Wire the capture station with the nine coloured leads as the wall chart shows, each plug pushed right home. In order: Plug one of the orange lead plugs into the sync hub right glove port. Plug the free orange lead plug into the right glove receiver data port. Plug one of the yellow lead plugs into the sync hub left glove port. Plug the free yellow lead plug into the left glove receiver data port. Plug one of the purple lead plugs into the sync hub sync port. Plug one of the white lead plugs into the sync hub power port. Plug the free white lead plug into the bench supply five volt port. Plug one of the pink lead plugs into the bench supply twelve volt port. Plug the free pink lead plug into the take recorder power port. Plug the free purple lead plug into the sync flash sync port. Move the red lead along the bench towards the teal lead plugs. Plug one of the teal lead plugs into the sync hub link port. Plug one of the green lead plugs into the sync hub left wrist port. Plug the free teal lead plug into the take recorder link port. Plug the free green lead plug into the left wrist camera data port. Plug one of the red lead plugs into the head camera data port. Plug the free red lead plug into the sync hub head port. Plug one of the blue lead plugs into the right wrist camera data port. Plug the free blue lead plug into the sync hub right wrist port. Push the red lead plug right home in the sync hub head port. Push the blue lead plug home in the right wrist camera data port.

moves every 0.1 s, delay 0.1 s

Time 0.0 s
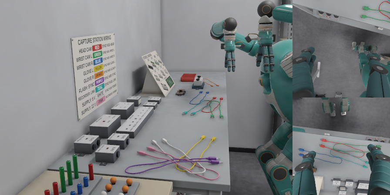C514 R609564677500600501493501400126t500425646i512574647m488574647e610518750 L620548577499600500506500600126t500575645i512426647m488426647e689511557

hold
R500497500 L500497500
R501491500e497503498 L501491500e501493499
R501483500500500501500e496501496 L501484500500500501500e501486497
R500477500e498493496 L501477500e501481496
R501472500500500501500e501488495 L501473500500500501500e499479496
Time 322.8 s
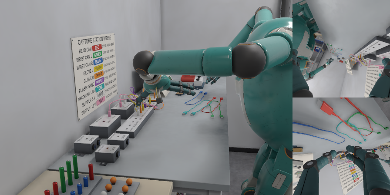C514 R589589706439567458535475410024t500479645i512520646m488520646e663494699 L510567519530567568405525517126t500601626i512398629m488398628e559525447

hold
B500501500
B500504500
B500509500
B500514500
B500519500
B500524500
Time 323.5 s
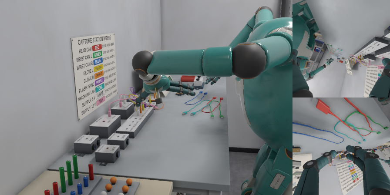C514 R588589702439567458535475410024t500479645i512520646m488520646e661494693 L509567514530567568405525517126t500601626i512398629m488398628e558525441

B500527500
B499530500
B499532500
B500534500
B500535500
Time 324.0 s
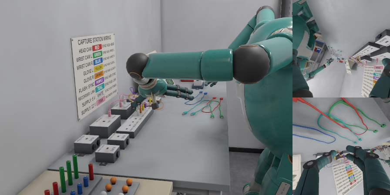C514 R584589686439567458535475410024t500479645i512520646m488520646e657494677 L505567499530567568405525517126t500601626i512398629m488398628e554525425

B500536500
B500536500
B500536500
B499534500
B499532500
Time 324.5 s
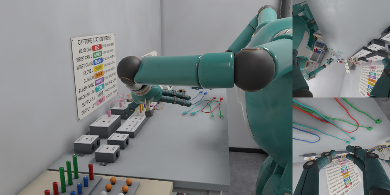C514 R579589666439567458535475410024t500479645i512520646m488520646e653494658 L500567479530567568405525517126t500601626i512398629m488398628e549525405

B500529500
B500526500
B500522500
B500518500
B500513500
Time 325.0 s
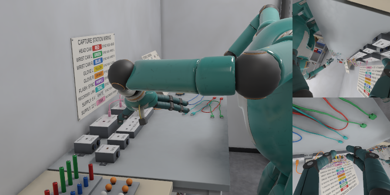C514 R576589652439567458535476410024t500479645i512520646m488520646e649494644 L497568465530567568405525517126t500601626i512398629m488398628e546525392

B500509500
hold
hold
hold
hold
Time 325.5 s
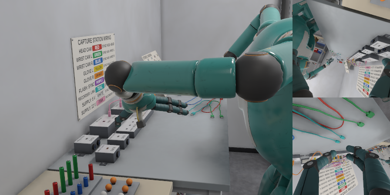C514 R575589649439567458535475410024t500479645i512520646m488520646e649494642 L496567462530567568405525517126t500601626i512398629m488398628e545525390

hold
hold
hold
hold
R500506500
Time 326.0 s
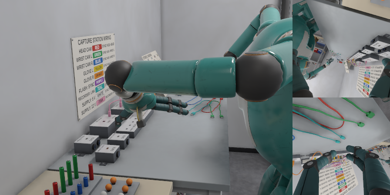C514 R575589649439567458535475410024t500479645i512520646m488520646e649494642 L496567462530567568405525517126t500601626i512398629m488398628e545525390

R499514499
R498524498
R497529498
R498526498
R499517499500500500500
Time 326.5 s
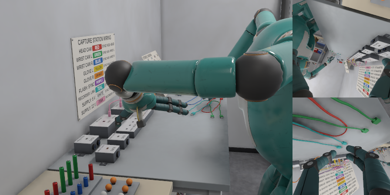C514 R574602648439567458535475410024t500479645i512520646m488520646e642499646 L496567462530567568405525517126t500601626i512398629m488398628e545525390

R500508499
hold
hold
hold
R499503500498501499500t500505500i500495500m500496500
R498506500496503498500
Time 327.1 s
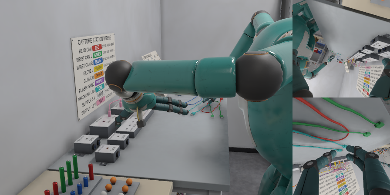C514 R574603648439567458535475410024t500479645i512520646m488520646e640501647 L496567462530567568405525517126t500601626i512398629m488398628e545525390

R498509499496504497500t500505500i500495500m500495500
R498510499495505497500t500505500i500495500m500495500
R498511499494505497500t500505500i500495500m500495500
R498511499495505496500t500505500i500495500m500495500
R498511500496504496500t500505500i500495500m500495500
